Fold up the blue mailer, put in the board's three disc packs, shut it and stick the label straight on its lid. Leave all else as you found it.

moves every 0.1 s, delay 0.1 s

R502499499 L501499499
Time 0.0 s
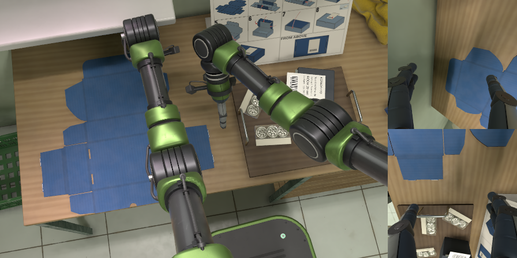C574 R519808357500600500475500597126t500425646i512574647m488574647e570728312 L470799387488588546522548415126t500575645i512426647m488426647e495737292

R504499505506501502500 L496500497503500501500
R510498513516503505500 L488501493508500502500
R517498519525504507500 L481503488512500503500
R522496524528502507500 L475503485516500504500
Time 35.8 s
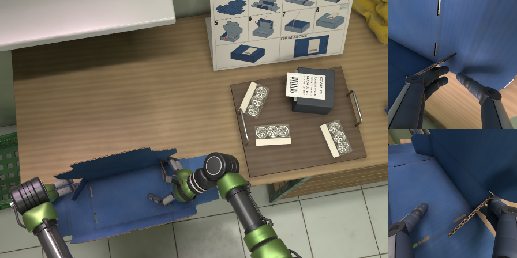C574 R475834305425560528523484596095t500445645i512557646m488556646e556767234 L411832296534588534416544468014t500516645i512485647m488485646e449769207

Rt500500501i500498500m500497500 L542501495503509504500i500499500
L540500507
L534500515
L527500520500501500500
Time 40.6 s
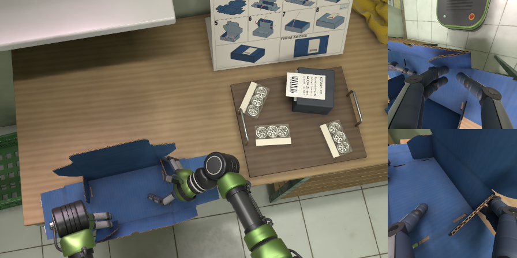C574 R475834305425560528523485596095t500444645i512557646m488556647e556767234 L437830273540591509411541480014t500516645i512485647m488485646e459771190

L466497503
L464502494500500499500
L464505488501500498500
L473504489
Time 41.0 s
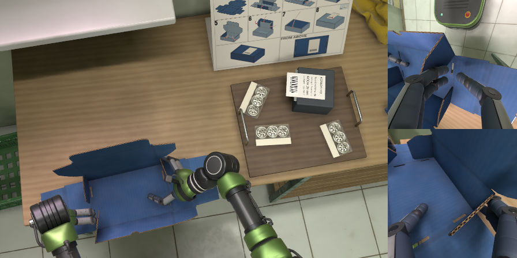C574 R475834305425560527523485596095t500444645i512557646m488556647e556767234 L425829274541591509411542480014t500516645i512485647m488485646e457771196

L487503493
hold
L500500499
hold
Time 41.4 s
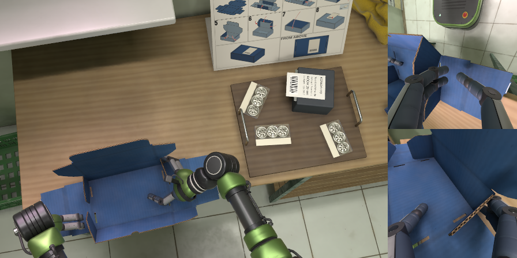C574 R475834305425560527523485596095t500444645i512557646m488556647e556767234 L418830271542590510412543480014t500516645i512485647m488485646e456771196

hold
hold
L499500500
hold
hold
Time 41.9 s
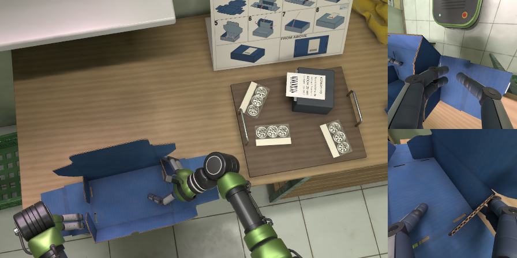C574 R475834305425560527523485596095t500444645i512557646m488556647e556767234 L418830271542590510412543480014t500516645i512485647m488485646e456771196

L500500500
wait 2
L494498494502487496500t500509500i500492500m500491500
L488496489504474493500t500517500i500483500m500483500
L484495484505464491500t500521500i500479500m500479500
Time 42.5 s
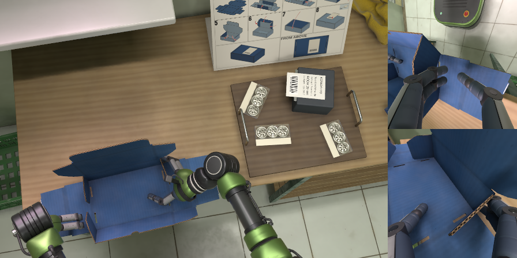C574 R475834305425560527523485596095t500444645i512557646m488556647e556767234 L417830271543589514415545474023t500521646i512481647m488481646e456771196

L484495484506462491500
L485495484507462491500
L486495485508462492500m500496500
L488495486509462493500
